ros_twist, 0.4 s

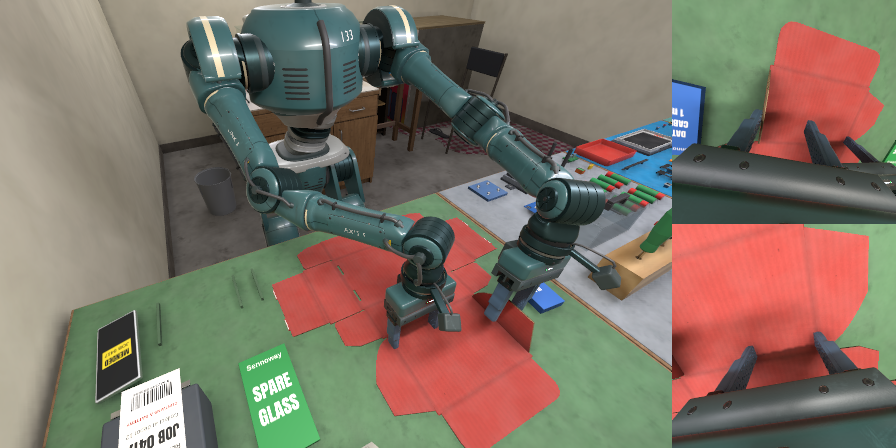R 582 -24 818, 9 0 -100, 2 -100 0, 80. L 638 118 875, 8 -20 -98, 0 -98 20, 60. Base. Camera 798 -278 1330, -70 32 -64, 42 91 -1

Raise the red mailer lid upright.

right_twist: {linear: {x: 0.000, y: 0.000, z: 0.000}, angular: {x: 0.00, y: 0.00, z: 0.00}}
right_gripper: {position: 0.080}
left_twist: {linear: {x: 0.000, y: 0.056, z: 0.014}, angular: {x: -0.38, y: -0.01, z: -0.03}}
left_gripper: {position: 0.060}
cmd_vel: {linear: {x: 0.000, y: 0.000}, angular: {z: 0.000}}
